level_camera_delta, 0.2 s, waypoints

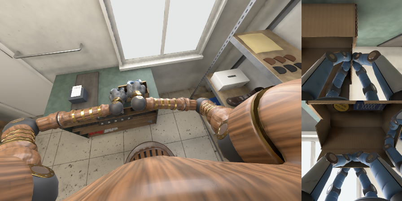R -122 630 504, -20 49 85, -77 -62 17, 5, tips 0 -11 179, 12 0 179, -1 14 179, -14 2 179. L -260 720 499, -19 56 81, -60 59 -55, 6, tips 0 12 178, 12 0 178, 0 -13 179, -12 0 178. Base. Camera 840, 0 87 50, 100 0 0

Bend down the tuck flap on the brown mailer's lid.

R500499500501500500495t500512493i483500490m501483490r518498490 L499504496499504504502t500502500i501500500m500500500r499500500
